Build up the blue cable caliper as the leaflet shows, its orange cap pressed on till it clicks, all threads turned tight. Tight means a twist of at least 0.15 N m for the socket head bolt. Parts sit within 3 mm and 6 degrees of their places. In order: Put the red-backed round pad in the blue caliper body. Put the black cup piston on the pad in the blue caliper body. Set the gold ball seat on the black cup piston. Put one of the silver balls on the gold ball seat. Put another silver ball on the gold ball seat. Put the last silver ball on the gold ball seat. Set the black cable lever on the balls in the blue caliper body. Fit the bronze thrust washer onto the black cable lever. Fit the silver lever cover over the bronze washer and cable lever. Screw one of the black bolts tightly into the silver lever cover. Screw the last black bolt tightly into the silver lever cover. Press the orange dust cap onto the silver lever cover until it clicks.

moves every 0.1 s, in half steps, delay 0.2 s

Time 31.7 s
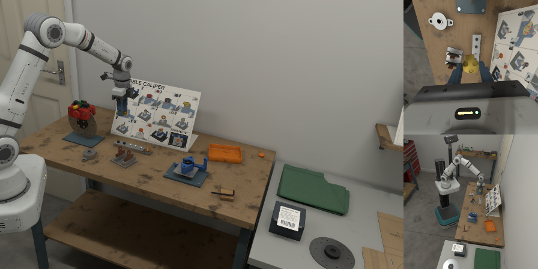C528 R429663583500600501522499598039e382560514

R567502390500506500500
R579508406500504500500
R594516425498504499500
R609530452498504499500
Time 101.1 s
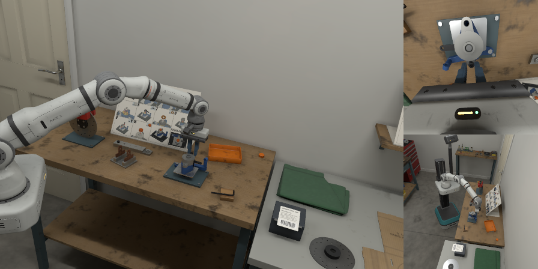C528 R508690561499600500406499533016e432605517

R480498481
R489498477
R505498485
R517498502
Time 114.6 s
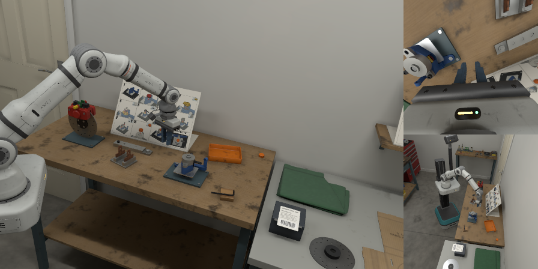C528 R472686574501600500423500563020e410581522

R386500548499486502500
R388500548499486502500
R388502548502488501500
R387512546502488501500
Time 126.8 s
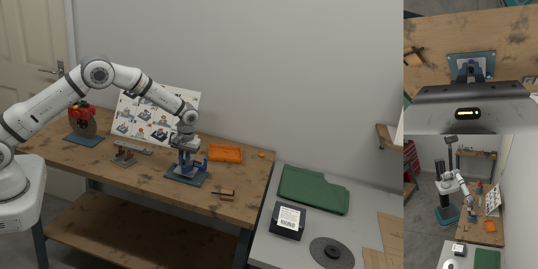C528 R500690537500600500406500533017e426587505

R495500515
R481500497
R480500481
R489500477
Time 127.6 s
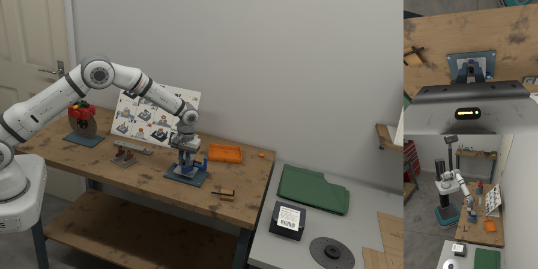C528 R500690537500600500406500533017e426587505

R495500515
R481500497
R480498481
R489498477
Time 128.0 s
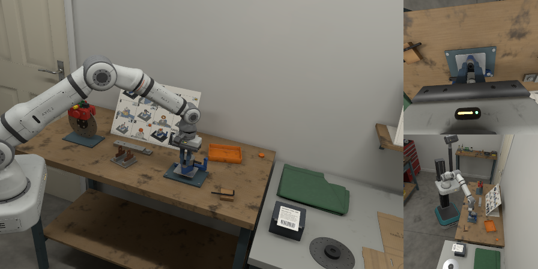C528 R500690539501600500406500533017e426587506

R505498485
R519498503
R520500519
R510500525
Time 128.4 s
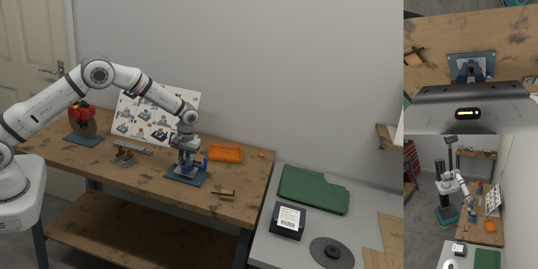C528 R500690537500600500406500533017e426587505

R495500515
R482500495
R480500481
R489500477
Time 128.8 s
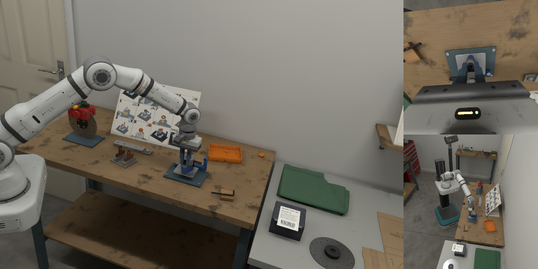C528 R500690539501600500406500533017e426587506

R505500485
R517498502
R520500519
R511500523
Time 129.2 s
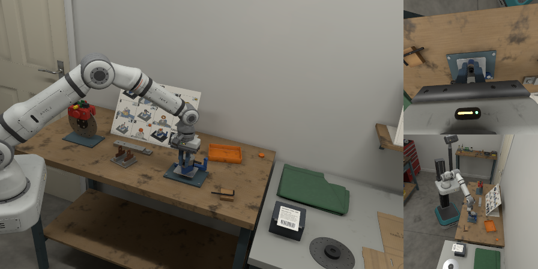C528 R500690537500600500406500533017e426587505

R495500515
R481500497
R480498481
R485498477
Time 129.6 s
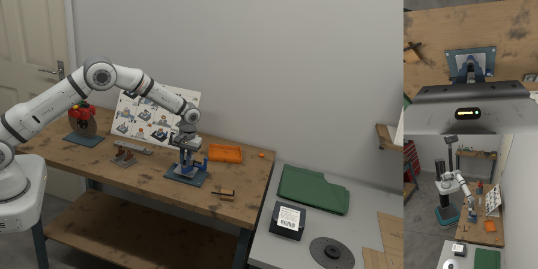C528 R500690540501600500406500533017e426587506

R496498487
R502498496
hold
R503500499
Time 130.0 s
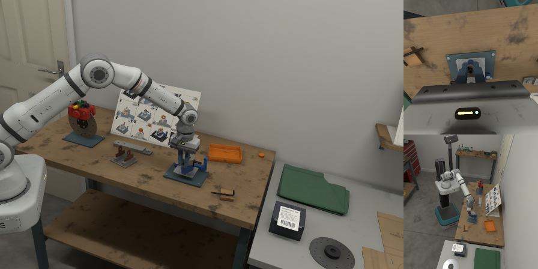C528 R499690537500600500406500533015e425585505

hold
R500500500
R504500500
R510500498
R512500506
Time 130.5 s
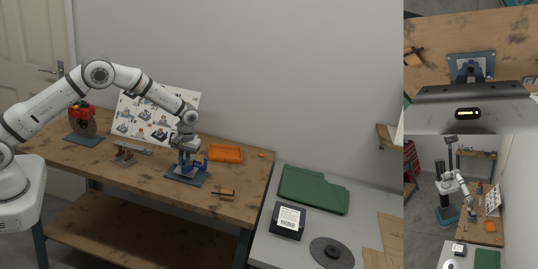C528 R500690536500600500406500533015e426586505

R517498520
R511498523
R493500514
R481500497
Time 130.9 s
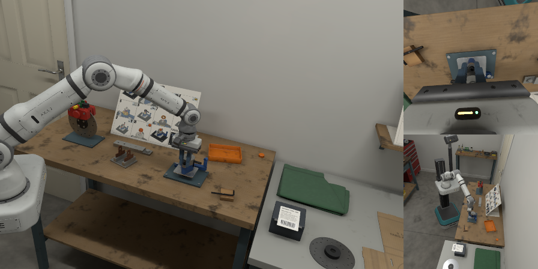C528 R501690539499600500406499533017e427588506

R480500481
R489500477
R505498485
R518498500
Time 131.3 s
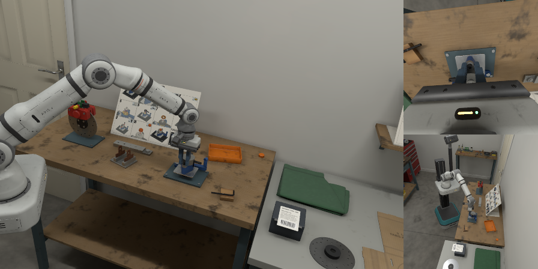C528 R499690538501600500406501533017e425585505

R520500519
R511500523
R494500517
R483500498
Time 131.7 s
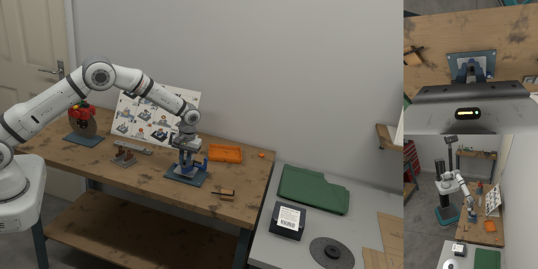C528 R501690539499600500406499533017e427588506

R480500481
R485500477
R496498487
R503500499
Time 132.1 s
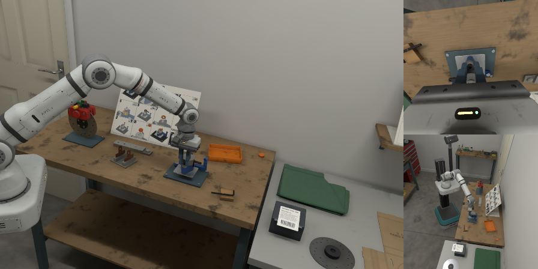C528 R499690538501600500406501533017e425585505

R505500507
R504494509500490500500
R504484509500470500503
R504482506500452500500
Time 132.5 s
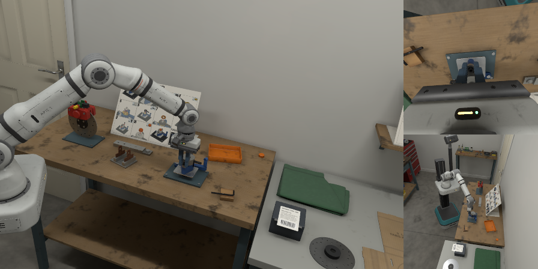C528 R500690537500600500405500533015e426586505

R503490504500442500500
R502496501500450500482
R500500500500474500500
R499500497
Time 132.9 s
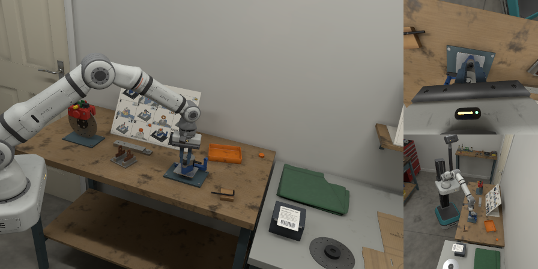C528 R501687539500600500400500498018e425586505

hold
hold
hold
R500504500
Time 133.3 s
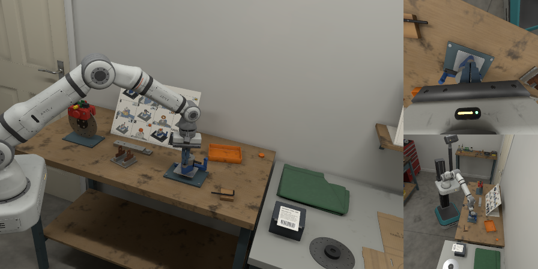C528 R501687538500600500400500491000e425586505

R500510500
R500514500
R500518500
R500522500
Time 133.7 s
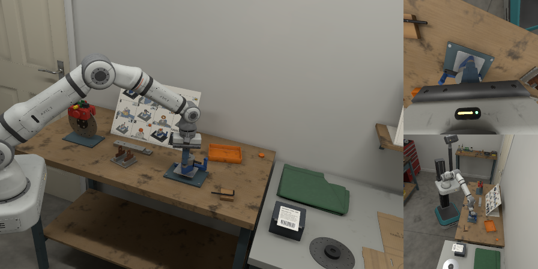C528 R501688538500600500400500492000e426586505

hold
R500524500
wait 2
R499538502499504502500
R499548502499508502500
R499552502499510502500
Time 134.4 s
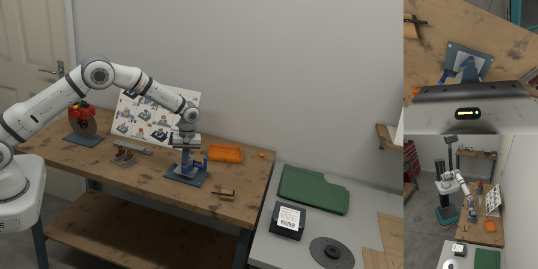C528 R501688538501600500400501492000e426587505

R499552502498516504500
R499552502498550504500
R497552501500586504500
R497552501500602504500
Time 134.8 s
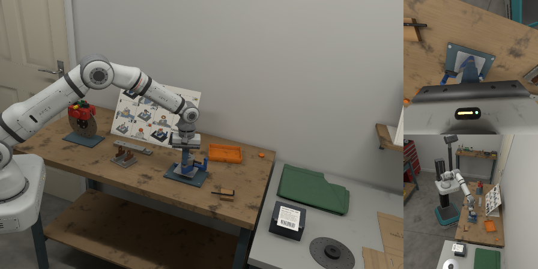C528 R500688538502600501400502503000e426587506

R496552503500598504500
R497552505498568504500
R497552505498534504500
R497552505498514504500
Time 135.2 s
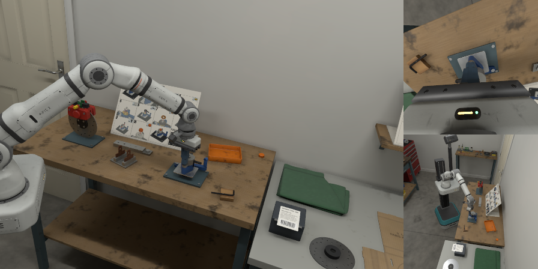C528 R500688538502600501423501564000e426586505

hold
hold
R497540505
R497526505
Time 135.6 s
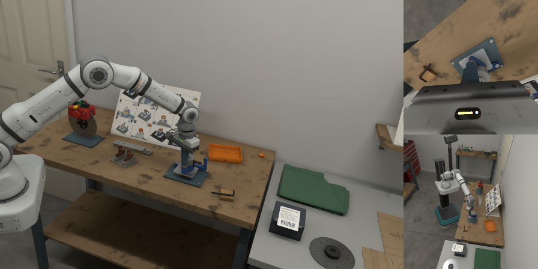C528 R500688538502600500429501571000e426586506

R497512505
R497498505
R497484505
R493470501502500501540
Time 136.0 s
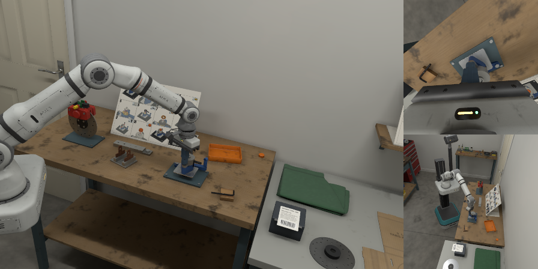C528 R500688538501600499430501571000e425586505

R479464489502500501540
R460464482500500500540
R438464473500500500535
R421462466
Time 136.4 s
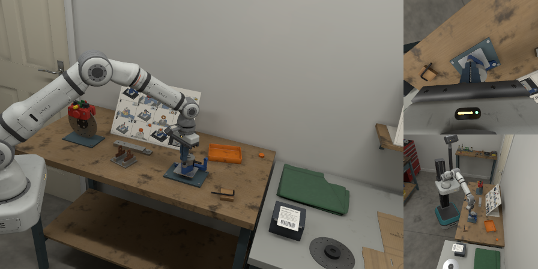C528 R497682537500600500430500571011e421580503

R414462461
R416466462
R425472466
R434476471
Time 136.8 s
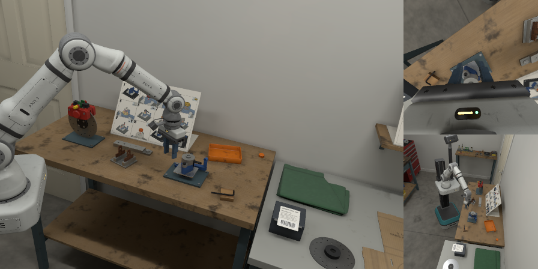C528 R481674530501600500430500571042e407565497

R449480476
R462484483
R474490489
R483494494
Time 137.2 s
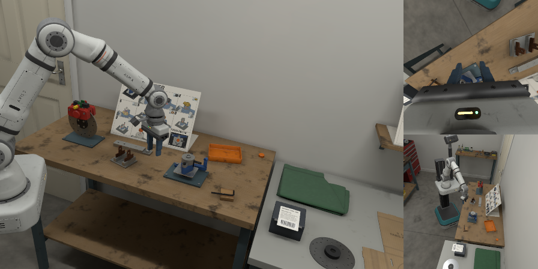C528 R468670525501600500430500571042e397558493

hold
hold
hold
B501500498
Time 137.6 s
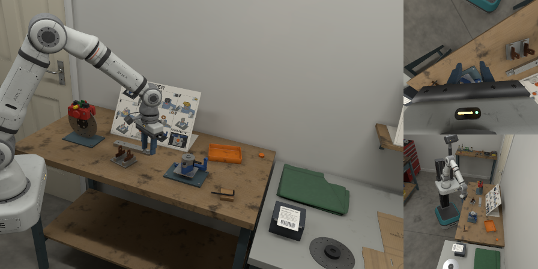C528 R465668523500600500430500571042e395557492

B504500493
B509500483
B514500471
R504502497 B519499459
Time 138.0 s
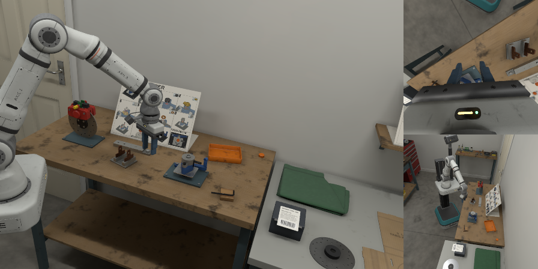C528 R467668523500600500430500571042e397557492

B523498448
R501500498 B527498438
R501500498 B531496431
B535495422
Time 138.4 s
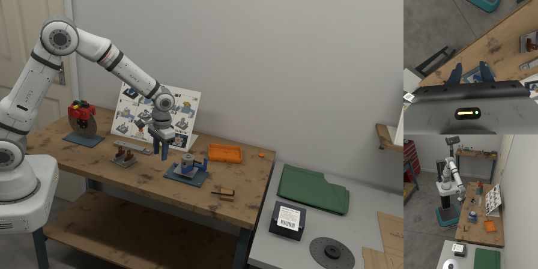C528 R481668512500600500438500578042e409557489

B539494415
R501502498500502500500 B541493411
B544490407
B546488408
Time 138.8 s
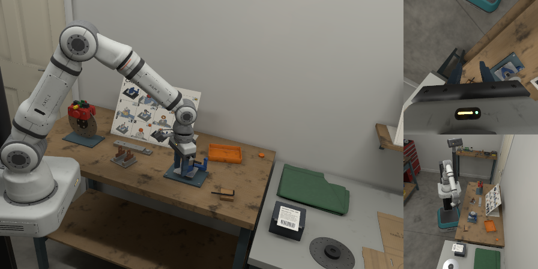C528 R502668487500600500455500589042e427557478

B546487407
B547485407
B548481412
B546480411
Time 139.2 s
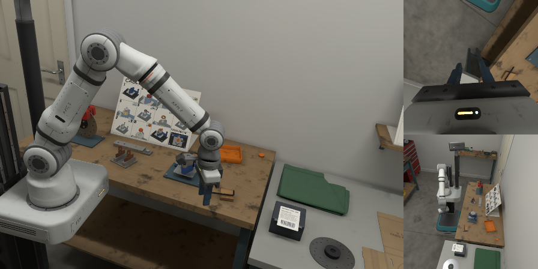C528 R522668450500600500480500598042e447557461

B543478409
R496496503 B545473421
B544470422
B541469420
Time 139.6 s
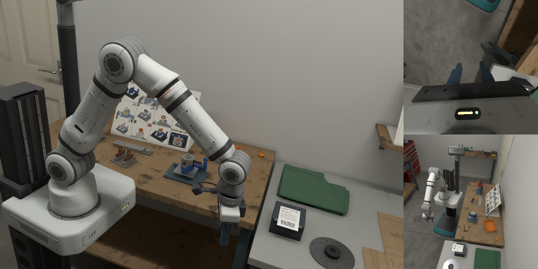C528 R534668410500600500504500600042e463557440

B541465428
B541462439
B539461442
B537460449
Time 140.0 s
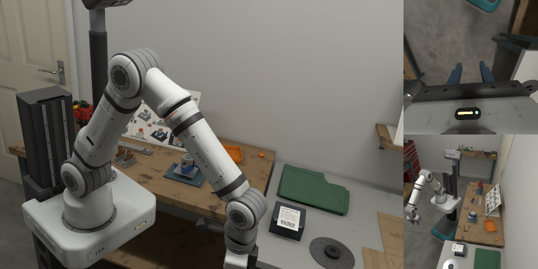C528 R534668375500600500526500596042e472557420

B533458456
B528457464
R501500503 B522456474
R501500503500498500500 B517454486
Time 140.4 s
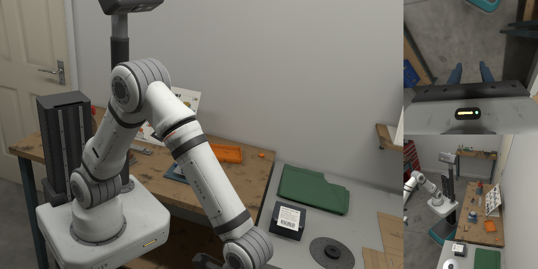C528 R530669350500600500541500591042e476557404

R500500500 B511453495
R499498502 B506453505
R500498504
hold
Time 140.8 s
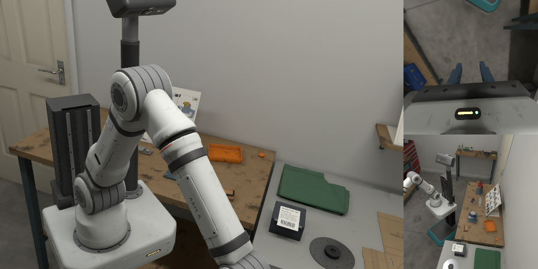C528 R529669342500600500545500590042e478557398

hold
hold
hold
R499498502
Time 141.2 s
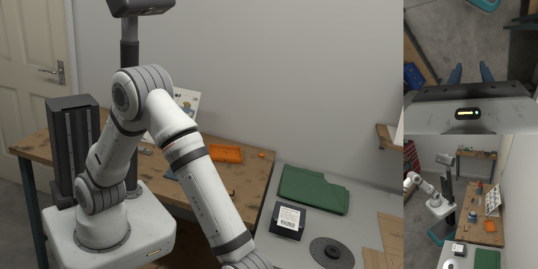C528 R530669343500600500544500590042e478557398

hold
hold
B500500501
B501500505
B502500510
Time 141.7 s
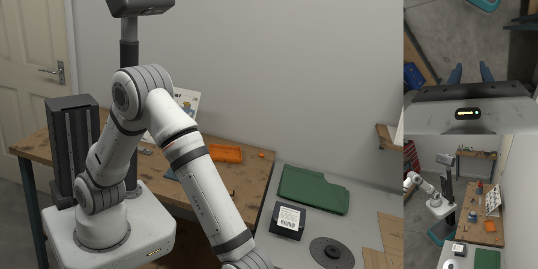C528 R530669343500600500543500590042e478557399

B503500519
B504500527
B505501535
R502500501 B506501544
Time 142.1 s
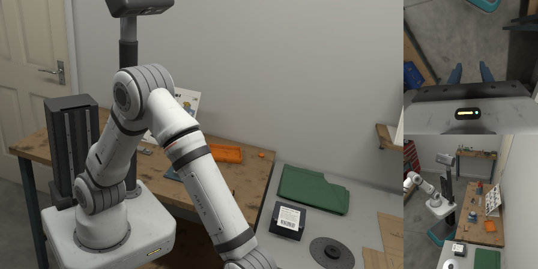C528 R532668345500600500541500591042e479557399

B506501552
B506502558
B507503564
B508504570
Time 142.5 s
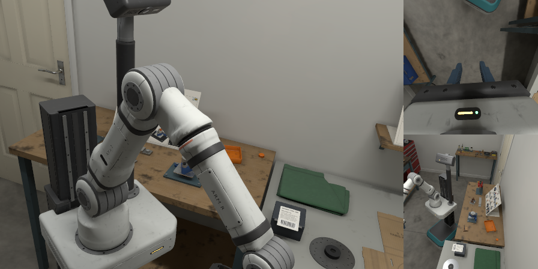C528 R543668353500600500533500595042e484557401

R502502501 B509505578
B510506584
B510507587
B511509590
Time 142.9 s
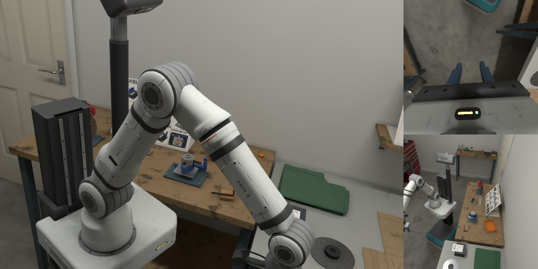C528 R557669367500600500518500598042e492557406

R499498502 B511511590
B512513589
B511514587
B512516588
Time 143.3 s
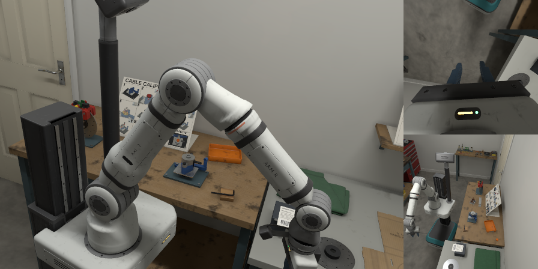C528 R574668393500600500494500600042e501557415

B512519587
B510520588
B509522588
B511527585
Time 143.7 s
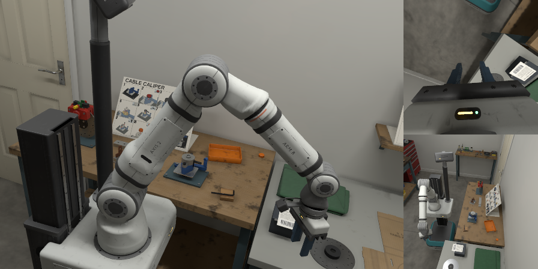C528 R586669424500600500469500595042e510557427

B512529587
B511528591
B515533589
B518536585
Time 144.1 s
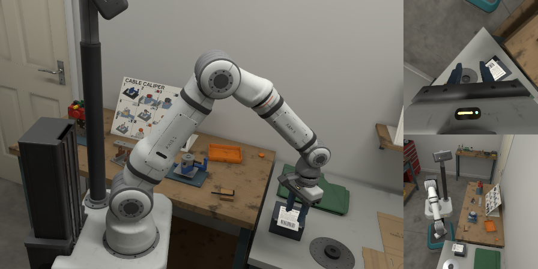C528 R588668457500600500445500584042e514557441

R504506509 B517533589
B519535590
B521540584
B517537584
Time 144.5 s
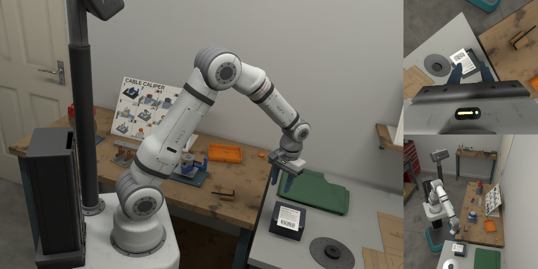C528 R583667490500600501426500567042e516557457

B516537584
B518544571
B515543570
B511541573
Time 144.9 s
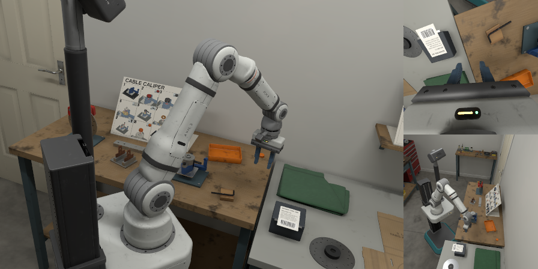C528 R572668524500600500411500547042e516557473

B513546565
B512549562
R501506507 B509546565
B510549562
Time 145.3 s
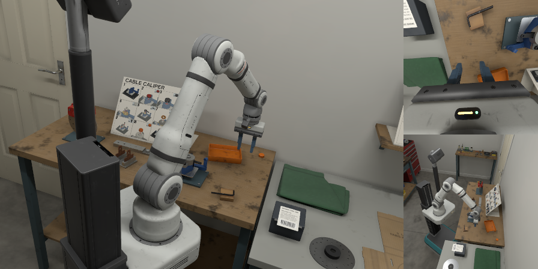C528 R557669548500600499404500527042e513557485

B510553553
B507552553
B506553550
B507557539
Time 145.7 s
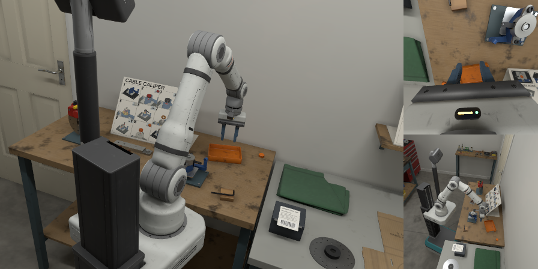C528 R541669564500600500400500509042e508557495

B505557535
B503557533
B503559524
B502560517
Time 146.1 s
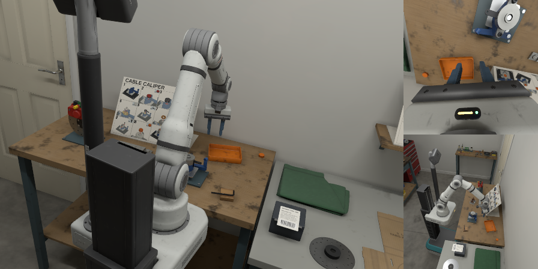C528 R528668573500600500400500496042e504557501

B500560512
R502498496 B499561505
B497562497
R502500501
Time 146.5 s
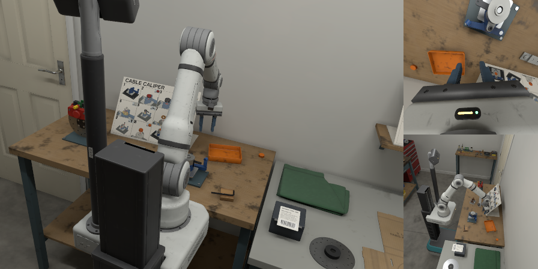C528 R521668578500600500401500490042e502557505

hold
hold
hold
hold
